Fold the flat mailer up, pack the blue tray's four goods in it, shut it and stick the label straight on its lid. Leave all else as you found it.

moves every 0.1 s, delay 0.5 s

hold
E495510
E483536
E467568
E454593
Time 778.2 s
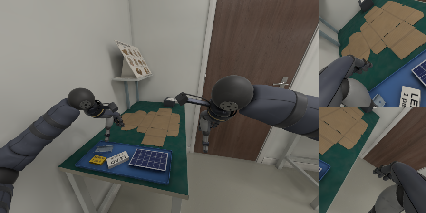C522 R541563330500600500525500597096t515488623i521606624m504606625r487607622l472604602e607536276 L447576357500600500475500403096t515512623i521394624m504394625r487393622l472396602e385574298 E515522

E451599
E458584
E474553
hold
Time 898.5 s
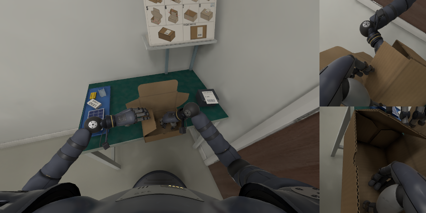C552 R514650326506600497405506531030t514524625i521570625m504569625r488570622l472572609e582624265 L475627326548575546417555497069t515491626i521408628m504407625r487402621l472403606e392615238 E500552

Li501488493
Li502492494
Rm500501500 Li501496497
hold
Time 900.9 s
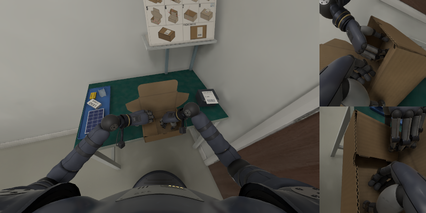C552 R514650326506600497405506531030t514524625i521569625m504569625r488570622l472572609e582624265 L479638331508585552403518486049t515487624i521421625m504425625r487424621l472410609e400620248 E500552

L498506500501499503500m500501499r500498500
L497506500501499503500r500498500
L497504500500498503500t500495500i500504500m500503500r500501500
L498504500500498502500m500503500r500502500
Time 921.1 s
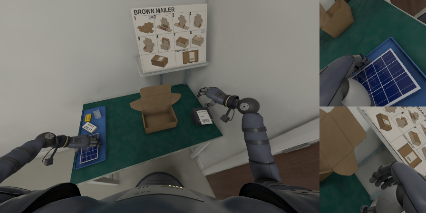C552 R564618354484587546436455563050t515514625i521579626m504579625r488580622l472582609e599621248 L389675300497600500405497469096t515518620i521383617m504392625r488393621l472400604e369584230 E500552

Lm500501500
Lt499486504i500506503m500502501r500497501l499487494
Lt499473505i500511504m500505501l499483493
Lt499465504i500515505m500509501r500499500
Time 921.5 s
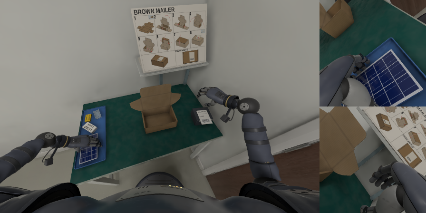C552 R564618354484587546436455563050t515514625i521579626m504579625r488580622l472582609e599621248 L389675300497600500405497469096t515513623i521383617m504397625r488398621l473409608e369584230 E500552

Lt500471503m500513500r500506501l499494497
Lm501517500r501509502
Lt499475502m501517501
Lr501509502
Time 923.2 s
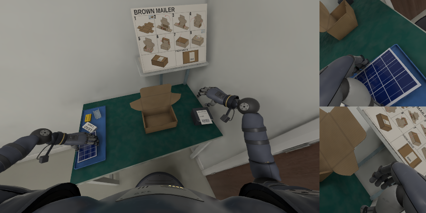C552 R564618354484587546436455563050t515514625i521579626m504579625r488580622l472582609e599621249 L390665301496600498405496468096t516506625i521393621m504395625r487396622l472398603e366576230 E500552

L526487513501486499500
L525490511501486499500
L525493510500486498500
L525495509499486498500
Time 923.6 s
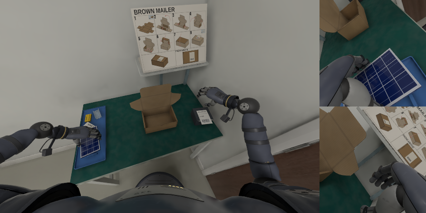C552 R564618354484587546436455563050t515514625i521579626m504579625r488580622l472582609e599621248 L397656306496600495410494457096t516506625i521393621m504395625r487396622l472398603e364569233 E500552

L524497509499485498500
L524498509499486498500t497475503
L524498510498486499500
L524498510498486500500
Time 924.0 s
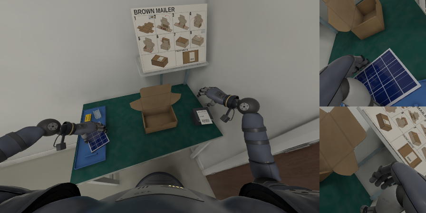C552 R564618354484587546436455563050t515514625i521579626m504579625r488580622l472582609e599621248 L408651311498600495421495439096t516506625i521393621m504395625r487396622l472398603e363566235 E500552

L525498511498486501500
L526498512498486501500
L527498513498485502500
L528499513498485502500
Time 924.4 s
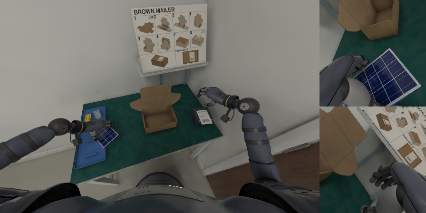C552 R564618354484587546436456563050t515514625i521579626m504579625r488580622l472582609e599621248 L418650315502600493435496424096t515507625i521393621m504395625r487396622l472398603e365573235 E500552

L530499512498485502500
L531499512498485502500
L533498512499486502500
L534499512500487501500
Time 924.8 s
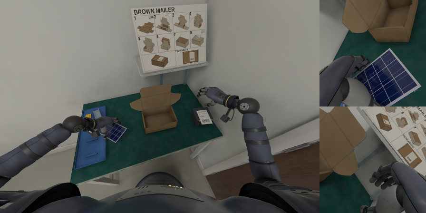C552 R564618354484587546436456563050t515514625i521579626m504579625r488580622l472582609e599621248 L429650320502599490453492412096t515506625i521393621m504395625r487396622l472398603e370587238 E500552

L535499511500488501500
L535499510500490502500
L534499510501491502500
L534500510501492502500
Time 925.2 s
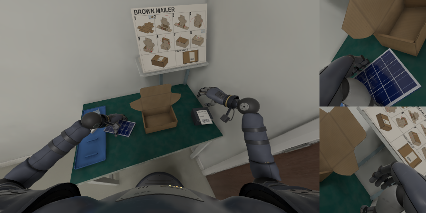C552 R564618354484587546436456563050t515514625i521579626m504579625r488580622l472582609e599621248 L442650325502599487474488404096t515506625i521393621m504395625r487396622l472398603e382604245 E500552

L533500510501492502500
L533500509501493502500t497476503i499505501m501516501r501509502
L533500509502493502500
L532500509502493501500
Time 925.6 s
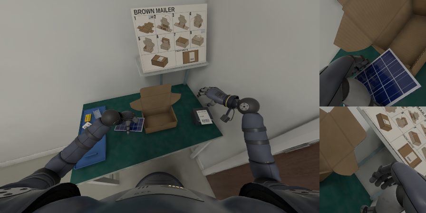C552 R564618354484587546436456563050t515514625i521579626m504579625r488580622l472582609e599621248 L457649330502599487491488401096t515506625i521393621m504395625r487396622l472398603e397616254 E500552

L532500509502494500500
L532500510502494500500e530502515
L530501510502494500500
L528501512502494500500
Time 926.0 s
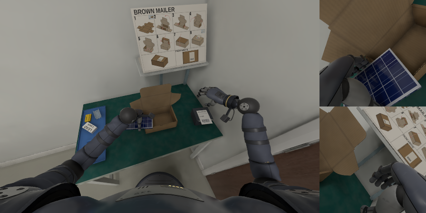C552 R564618354484587546436456563050t515514625i521579626m504579625r488580622l472582609e599621248 L471650335500599489503489401096t515507625i521394621m504396625r488396622l472398603e412622262 E500552

L526500512502495501500
L523500513502495501500
L520501514503495500500
L518501515503496500500
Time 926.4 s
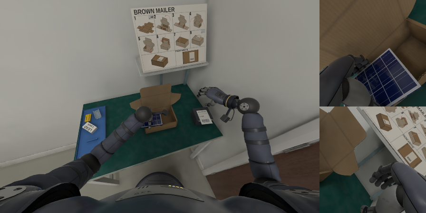C552 R564618354484587546436455563050t515514625i521579626m504579625r488580622l472582609e599621248 L485650339501600492513492401096t515507625i520394621m504396625r488396622l472398603e427624269 E500552

L513501512503497499500
L506500506
hold
Lt497477503r500508502
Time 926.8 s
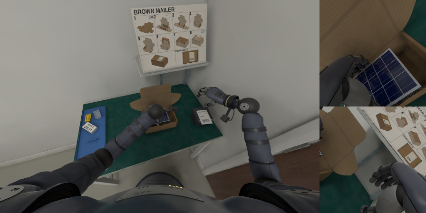C552 R564618354484587546436455563050t515514625i521579626m504579625r488580622l472582609e599621248 L496650345500600494521495402096t515507625i520394621m504396625r488396622l472398603e439624274 E500552

hold
L500499500
hold
hold
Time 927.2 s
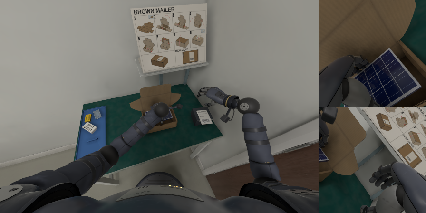C552 R564618354484587546436455563050t515514625i521579626m504579625r488580622l472582609e599621248 L501651349501600498525497403096t515507625i520394621m504396625r488396622l472398603e445623276 E500552

L500499500
hold
hold
L499509506500501501500
L497520511500503501500
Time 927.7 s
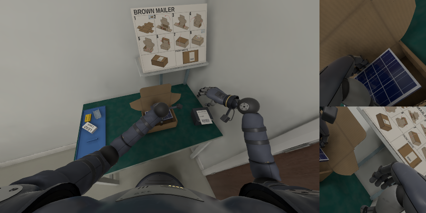C552 R564618354484587546436455563050t515514625i521579626m504579625r488580622l472582609e599621248 L501651349501600498524498403096t515507625i520394621m504396625r487397622l472398603e445623276 E500552

L498525508
L499525503
L500525500e498502497
L500525499
L499524500
L499524500
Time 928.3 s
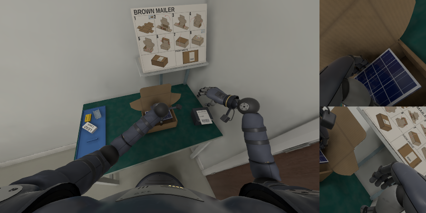C552 R564618354484587546436455563050t515514625i521579626m504579625r488580622l472582609e599621249 L500655352500600498522498403096t515507625i520394621m504396625r487397622l472398603e444623277 E500552

L500519500
L500514499
L500507499
Lt497477503i500503501m501513501
